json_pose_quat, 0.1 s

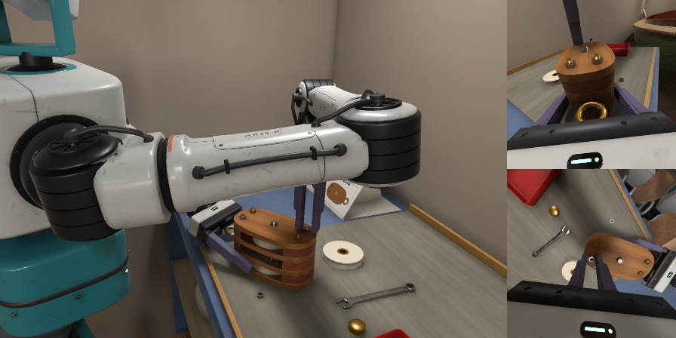R 482 -148 135, 0 0 -100, -43 90 0, 22. L 438 -60 34, 25 -92 -31, -96 -26 0, 98. Base. Camera -59 -652 552, 58 72 -38, 79 -62 1
{"right": {"position": [0.482, -0.148, 0.135], "rotation": [0.000, 0.221, -0.975, -0.001], "gripper": 0.022}, "left": {"position": [0.438, -0.060, 0.034], "rotation": [0.357, 0.644, -0.491, 0.466], "gripper": 0.098}, "base": [0.000, 0.000, 0.000]}

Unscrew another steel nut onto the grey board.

{"right": {"position": [0.481, -0.147, 0.134], "rotation": [0.000, 0.026, -1.000, -0.001], "gripper": 0.027}, "left": {"position": [0.438, -0.059, 0.034], "rotation": [0.356, 0.643, -0.491, 0.467], "gripper": 0.088}}
